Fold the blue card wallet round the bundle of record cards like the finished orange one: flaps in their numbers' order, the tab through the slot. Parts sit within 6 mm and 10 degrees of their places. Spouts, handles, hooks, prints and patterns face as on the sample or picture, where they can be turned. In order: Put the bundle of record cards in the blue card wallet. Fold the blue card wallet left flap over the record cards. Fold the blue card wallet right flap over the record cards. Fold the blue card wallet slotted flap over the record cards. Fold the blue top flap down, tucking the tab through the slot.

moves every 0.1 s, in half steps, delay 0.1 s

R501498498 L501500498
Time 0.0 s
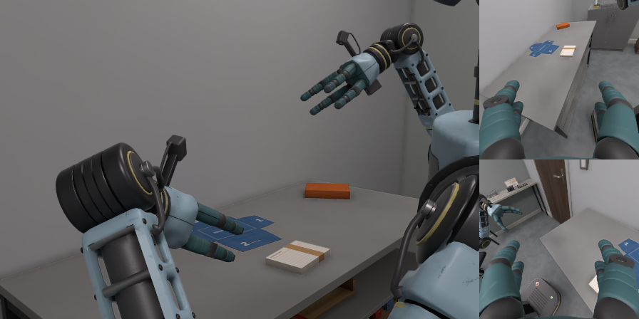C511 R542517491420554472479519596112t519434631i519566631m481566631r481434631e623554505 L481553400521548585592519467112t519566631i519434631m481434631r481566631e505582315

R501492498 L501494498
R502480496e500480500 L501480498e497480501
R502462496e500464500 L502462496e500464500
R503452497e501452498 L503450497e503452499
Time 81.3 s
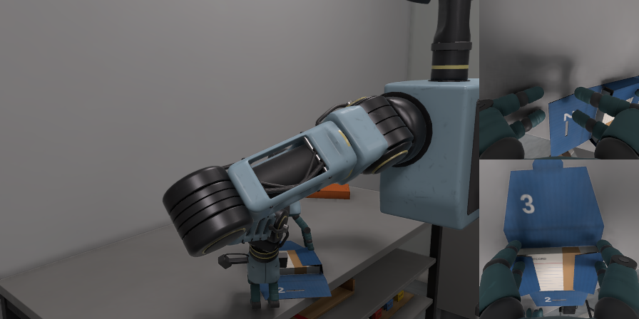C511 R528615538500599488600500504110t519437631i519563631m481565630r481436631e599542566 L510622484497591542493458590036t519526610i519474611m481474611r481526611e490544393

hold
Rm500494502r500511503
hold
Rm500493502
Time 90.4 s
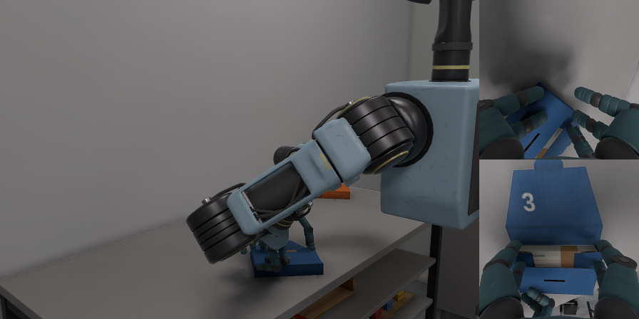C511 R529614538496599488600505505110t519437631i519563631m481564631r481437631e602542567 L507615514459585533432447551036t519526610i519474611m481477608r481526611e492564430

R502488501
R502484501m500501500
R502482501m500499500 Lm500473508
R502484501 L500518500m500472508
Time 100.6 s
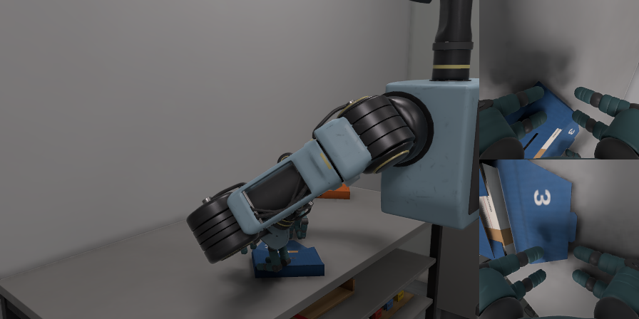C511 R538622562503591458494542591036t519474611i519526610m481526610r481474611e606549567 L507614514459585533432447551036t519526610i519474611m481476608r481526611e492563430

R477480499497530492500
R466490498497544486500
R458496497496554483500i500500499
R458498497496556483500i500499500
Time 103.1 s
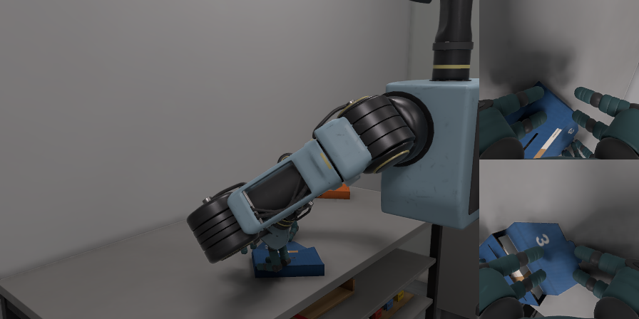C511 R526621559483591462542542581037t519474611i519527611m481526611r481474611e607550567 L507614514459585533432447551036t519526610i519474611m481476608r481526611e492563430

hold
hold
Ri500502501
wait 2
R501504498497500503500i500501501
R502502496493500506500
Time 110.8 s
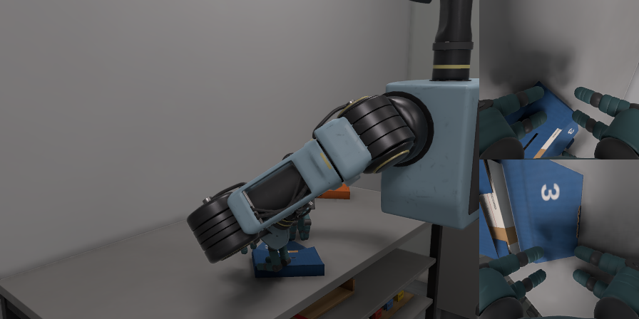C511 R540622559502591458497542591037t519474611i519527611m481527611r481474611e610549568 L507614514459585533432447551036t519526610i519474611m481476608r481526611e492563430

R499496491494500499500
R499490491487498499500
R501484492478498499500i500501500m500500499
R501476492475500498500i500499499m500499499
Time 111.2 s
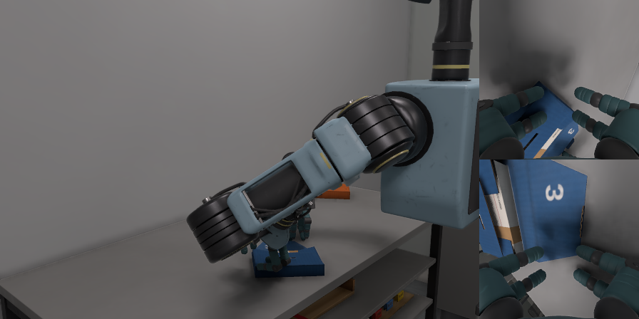C511 R540620558502589455496546589040t519474611i519530614m481528612r481474611e610548568 L507614515459585533432447551036t519526610i519474611m481476608r481526611e492563430

R499470491474500500500i500498497
R499464487474500500500i500497496
R498460480477498499500i500496496
R498460475478498499500i500496496
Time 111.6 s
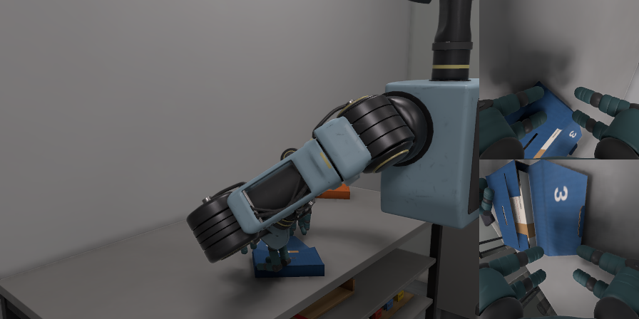C511 R540614558502581442498558581039t519474611i519529613m481527611r481474611e609548568 L507614514459585533432447551036t519526610i519474611m481476608r481526611e492563430

R498472475486496498500i500497497
Ri500499498
hold
Ri500502501
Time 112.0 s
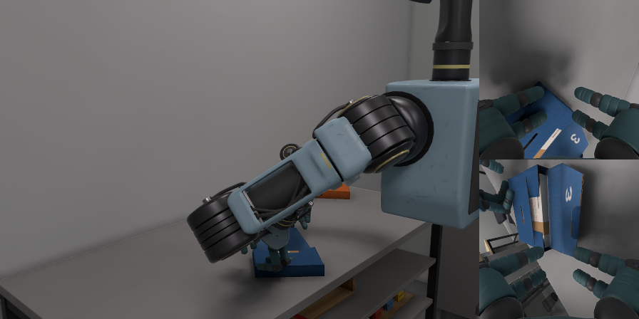C511 R540610555503577436497564577034t519474611i519524608m481527611r481474611e609548568 L507614514459585533432447551036t519526610i519474611m481476608r481526611e492563430

Ri500503502
R499498493497500501500i500503503
R500486480496502500500i500504504
R501474468492502499500
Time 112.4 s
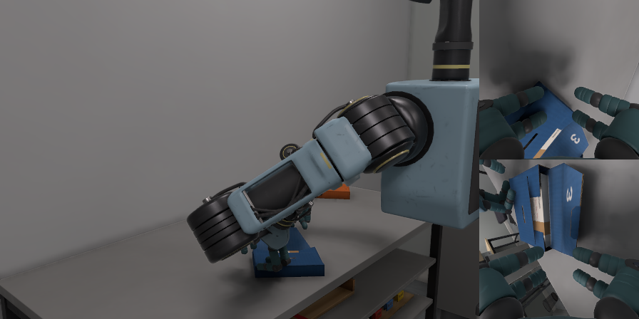C511 R540609555503576436497564576034t519474611i519524608m481527611r481474611e609548568 L507614514459585533432447551036t519526610i519474611m481476608r481526611e492563430

R502468455492502499500i500504504
R503476453492500499500
R508500460496500498500i500504504
R514526473i500505504
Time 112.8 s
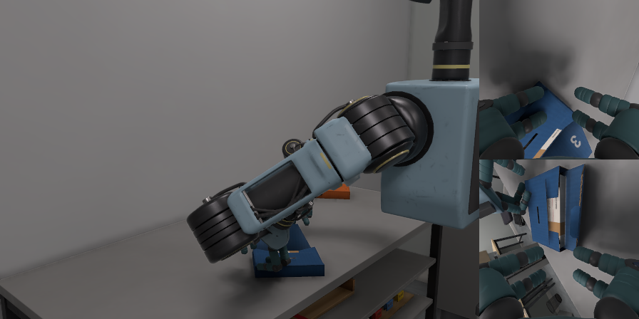C511 R541604548502574433498567574035t519474611i519525610m481527611r481474611e612547570 L507614514459585533432447551036t519526610i519474611m481476608r481526611e492563430

R520542483503500499500
R526546485504500500500
R530548487i500501500
R529546488504500500500i500500499
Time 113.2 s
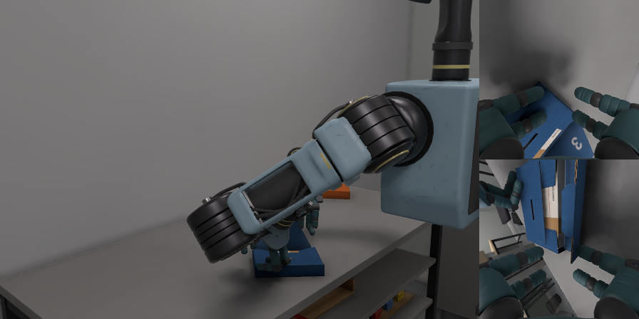C511 R544611544502575434498566575039t519474611i519529613m481527611r481474611e615549570 L507614514459585533432447551036t519526610i519474611m481476608r481526611e492563430

R525542487504500500500i500499499
R520536489506500501500i500499499
R516526489506500501500i500499499
R510514491506500501500i500499498
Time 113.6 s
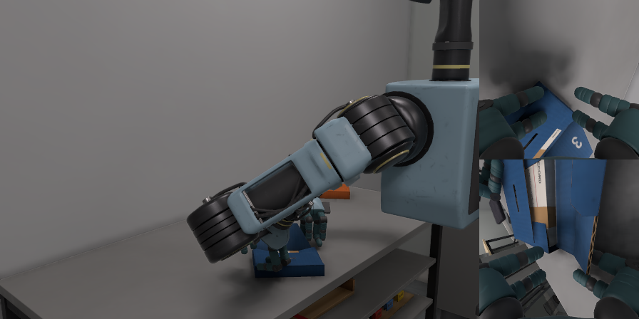C511 R549618542502577437498563577038t519474611i519528612m481527611r481474611e619552569 L507614514459585533432447551036t519526610i519474611m481476608r481526611e492563430

R507504490506500501500
R503496488506500501500i500499498
R501488487506500501500
R500482485509500499500
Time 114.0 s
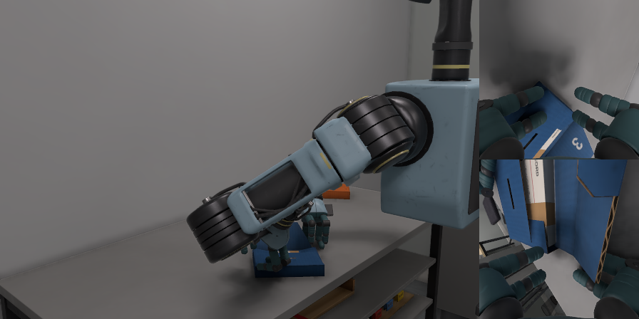C511 R550619541502580440498560580036t519474611i519526610m481527611r481474611e621552570 L507614514459585533432447551036t519526610i519474611m481476608r481526611e492563430

R499478482511500500500
R500478480511500500500
R501480478
R500482480503498499500i500501500
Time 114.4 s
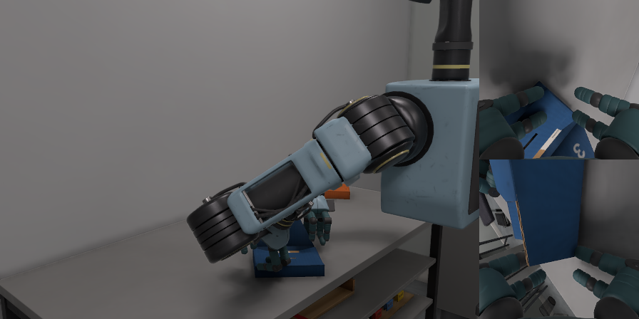C511 R550615538501584445498555584036t519474611i519526610m481527611r481474611e623549571 L507614514459585533432447551036t519526610i519474611m481476608r481526611e492563430

R498484480
R495484481
R491482481
R486478483
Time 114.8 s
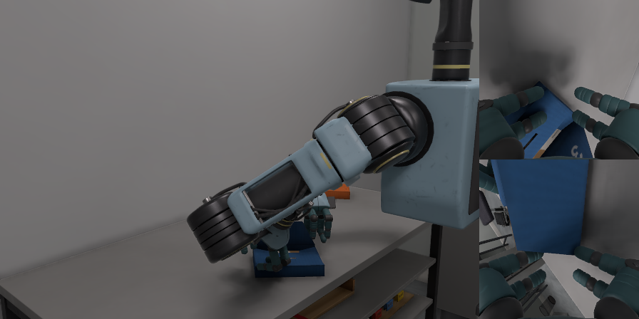C511 R550612535502584446498554584036t519474611i519526611m481527611r481474611e622548571 L507614514459585533432447551036t519526610i519474611m481476608r481526611e492563430

R485474485
R484474487
R488478486
R493484486
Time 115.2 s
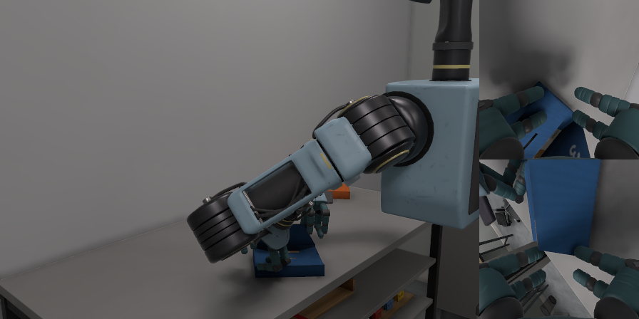C511 R547608532502584446498554584036t519474611i519526610m481527611r481474611e620547571 L507614514459585533432447551036t519526610i519474611m481476608r481526611e492563430

R496494483502500501500
R500504480506500501500 L496516498
R501512478509500499500i500501500e493494501 L496514498
R501516477511500500500 L496512498
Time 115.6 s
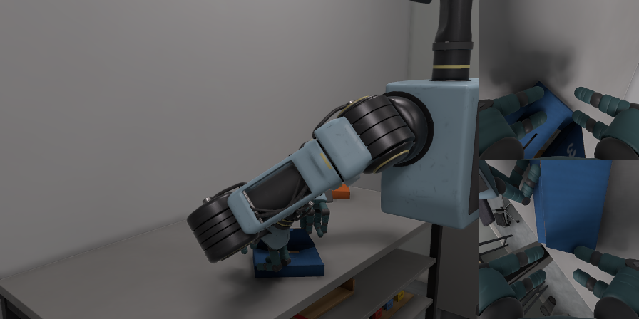C511 R547607529502585448498552585036t519474611i519526610m481527611r481474611e620547571 L507614514459585533432447551036t519526610i519474611m481476608r481526611e492563430

R501518478511500500500i500501501
R500520480511500500500 L497514497
R500518485509500499500 L498514495
R500516489509500499500i500502501 L499516493
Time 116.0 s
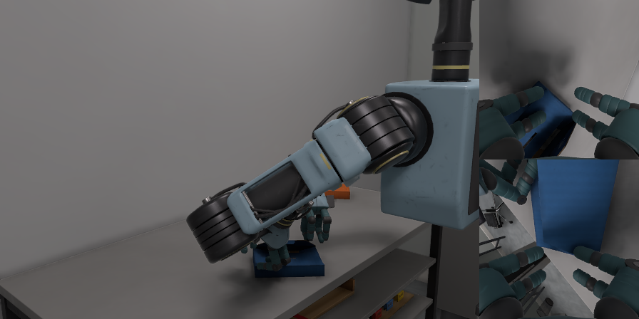C511 R547610526502588453498547588036t519474611i519526610m481527611r481474611e618546571 L507614515458585533432447551036t519526610i519474611m481475609r481526611e492564430

R501512494
R500506496
hold
Ri500502502
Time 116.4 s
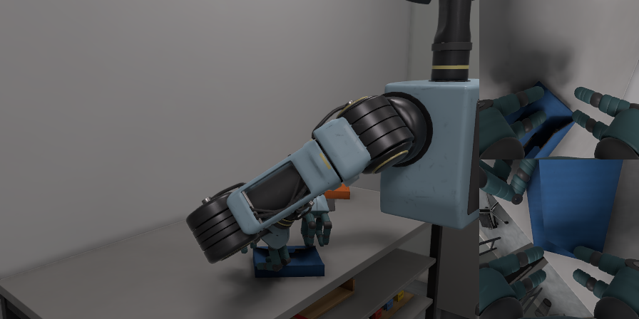C511 R547612525502590456498544590036t519474611i519526610m481527611r481474611e617547571 L507614514458585533432447551036t519526610i519474611m481475609r481526611e492564430

hold
Ri500503502
hold
hold
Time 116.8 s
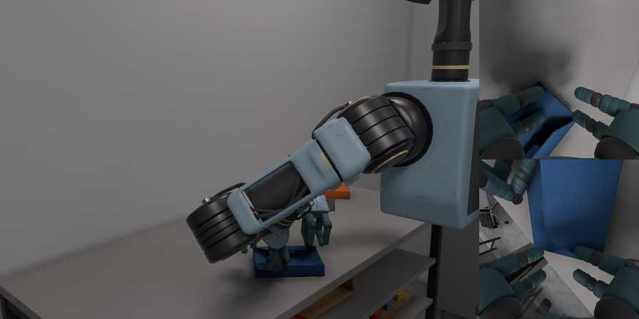C511 R547612525502590456498544590036t519474611i519526611m481527611r481474611e617547571 L507614514458585533432447550036t519526610i519474611m481475609r481526611e492564430

L497514492
L497512492
L497510492
hold
L498510495
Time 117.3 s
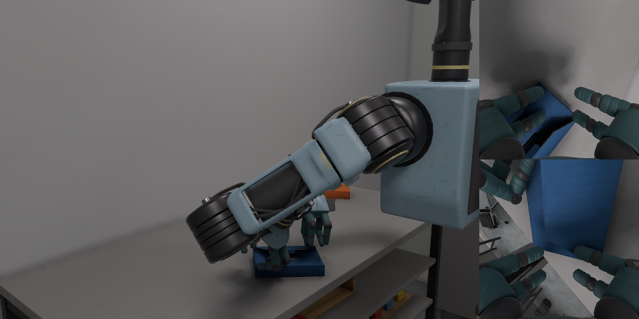C511 R547612525502590456498544590036t519474611i519526611m481527611r481474611e617547571 L507614514458585533432447551036t519526610i519474611m481474610r481526611e492563430

hold
hold
hold
hold
hold
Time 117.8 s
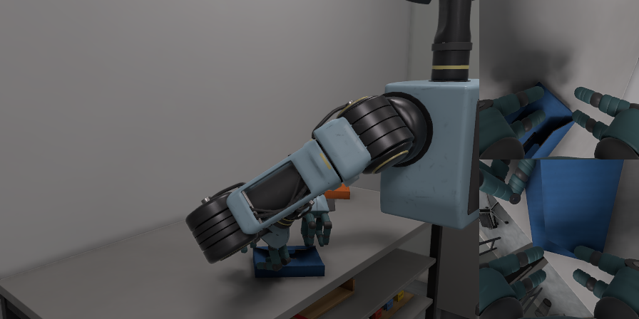C511 R547612525502590456498544590036t519474611i519526611m481527611r481474611e617547571 L507613514458585533432447551036t519526610i519474611m481473611r481526611e492563430

hold
L499510497
L498508499
R501504498 Lm500476505
R501506498 Lm500477505
R501508498
hold
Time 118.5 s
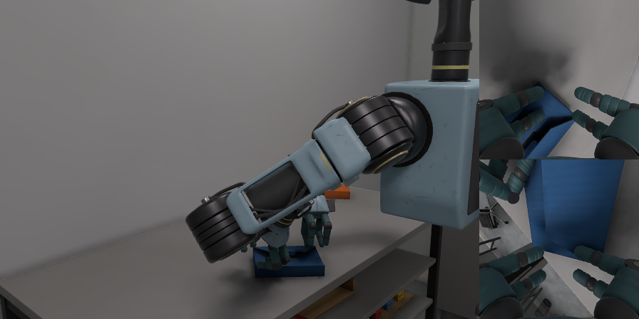C511 R547612525502590456498544590036t519474611i519526611m481527611r481474611e617547571 L507613514458585533432447551036t519526610i519474611m481472612r481526611e492563430

R501506498 L499510502m500478504
R499506497i500503501 L498510504
R500506496 L499510506m500479504
hold
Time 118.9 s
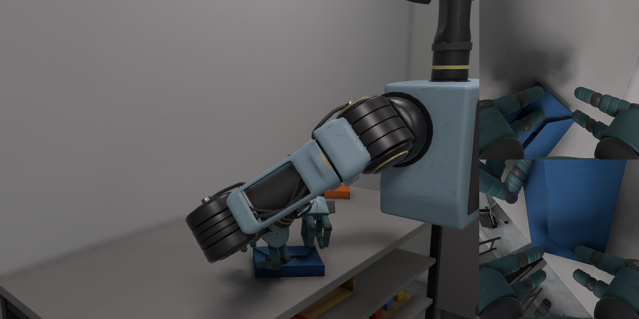C511 R547613524502590456498544590037t519474611i519527611m481527611r481474611e617547571 L507613514458585533433447551036t519526610i519474611m481472612r481526611e492563430

R501506498 L498510504
R501506498i500502500 Lm500480504
hold
hold
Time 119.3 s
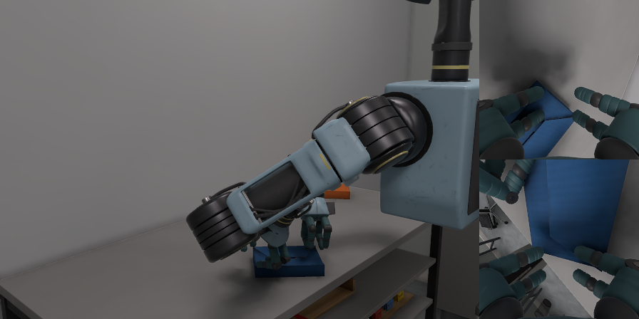C511 R547614524502590456498544590036t519474611i519526610m481527611r481474611e617547571 L507613515458585533433447551036t519526610i519474611m481472612r481526611e492563431

hold
L498510499m500481503
L499510497
Ri500503502 L500510496
L499510493m500482503
Ri500504502
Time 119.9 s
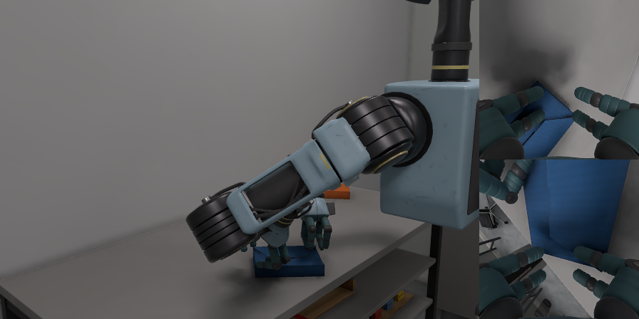C511 R547614524502590456498544590036t519474611i519526610m481527611r481474611e617548571 L507613515458584533433446551036t519526610i519474611m481473611r481526611e492563431

hold
hold
hold
Ri500504502 Lm500482503
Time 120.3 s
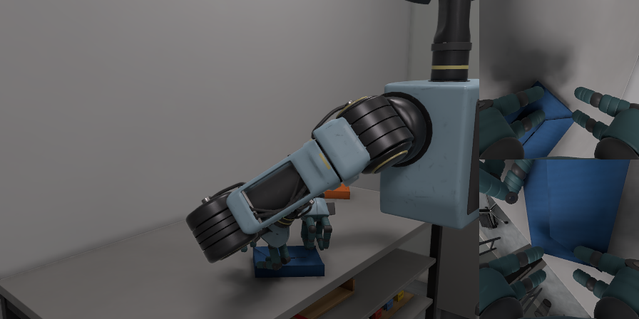C511 R547614524502590456498544590036t519474611i519526610m481527611r481474611e617548571 L507613514458584533432446551036t519526610i519474611m481473611r481526611e492563430

hold
hold
hold
R501498498 Lm500482503
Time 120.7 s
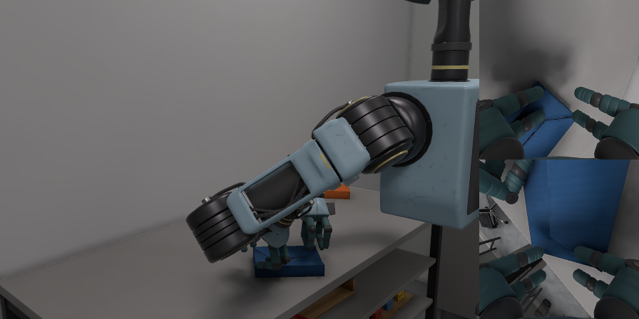C511 R547614524502590456498544590036t519474611i519526610m481527611r481474611e617548571 L507613514458584533432446551036t519526610i519474611m481473611r481526611e492563430

R501494498i500505503
R501492498 Lm500483503
R500492500
R500494500i500502501
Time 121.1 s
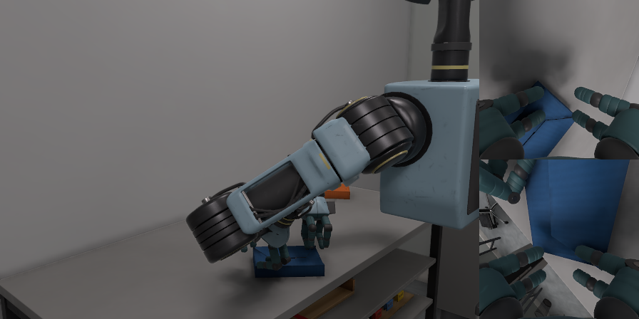C511 R547613524502590456498544590038t519474611i519528613m481527611r481474611e617547571 L507613514458584533432446551036t519526610i519474611m481473611r481526611e492564430

Ri500499499
Ri500498498
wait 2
Ri500499499
hold
R500498496
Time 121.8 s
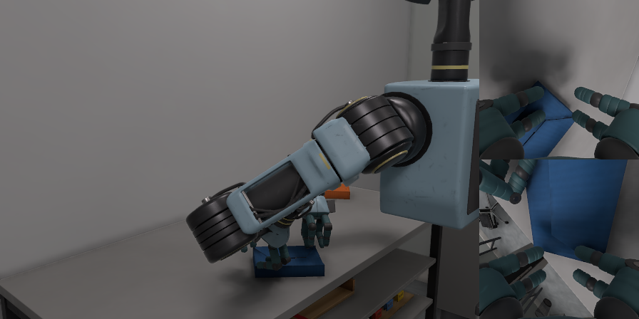C511 R547612524502590456498544590037t519474611i519527611m481527611r481474611e617547571 L507613514458584533432446551036t519526610i519474611m481473611r481526611e492563430

hold
R500498496
hold
R499500497
hold
R501498498 L498506495
R501488498 L498496495
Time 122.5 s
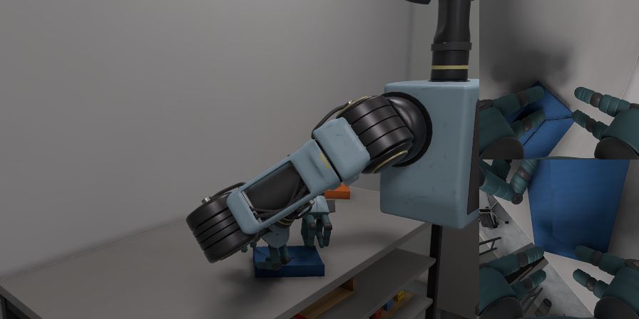C511 R547612524502590456498544590036t519474611i519526611m481527611r481474611e617547571 L507613514458584533432446551036t519526610i519474611m481473611r481526611e492563430

R500476500 L498482495
R503456508 L497466492
R508438517 L495448487m500486501
R514418532 L486426472m500500497
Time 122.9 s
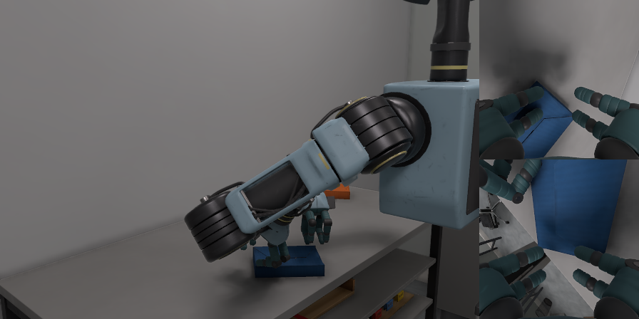C511 R547609524502590456498544590036t519474611i519526611m481527611r481474611e617546572 L506611514457584532433446551036t519526610i519474611m481469615r481526611e491563430

R520404545 L476408455m500504496
R522400551 L468398443m500505496e469444450
R521404548 L468398443
R517422538 L473416451
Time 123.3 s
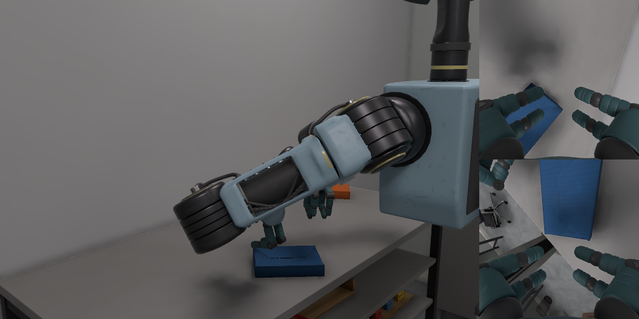C511 R549593531501590456498544590036t519474611i519526611m481527611r481474611e623539574 L503596507457584533433446551036t519526610i519474611m481472612r481526611e487556424

R512444527 L481438463m500501499
R506468516 L490464478
hold
L499496497
